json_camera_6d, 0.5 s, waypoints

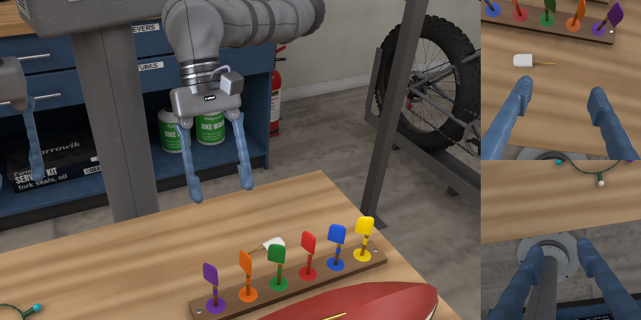R -323 18 603, 1 81 58, -93 22 -30, 40. L -30 41 666, 16 97 18, -93 21 -31, 69. Camera 532, 0 -81 -58
{"right": {"position": [-0.323, 0.018, 0.603], "rotation": [0.377, 0.537, -0.755, -0.926, 0.223, -0.304], "gripper": 0.040}, "left": {"position": [-0.030, 0.041, 0.666], "rotation": [0.342, 0.111, -0.933, -0.925, 0.214, -0.314], "gripper": 0.069}}

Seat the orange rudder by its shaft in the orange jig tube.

{"right": {"position": [-0.323, 0.018, 0.603], "rotation": [0.377, 0.537, -0.755, -0.926, 0.223, -0.304], "gripper": 0.040}, "left": {"position": [-0.031, 0.037, 0.669], "rotation": [0.347, 0.146, -0.927, -0.924, 0.222, -0.311], "gripper": 0.124}}
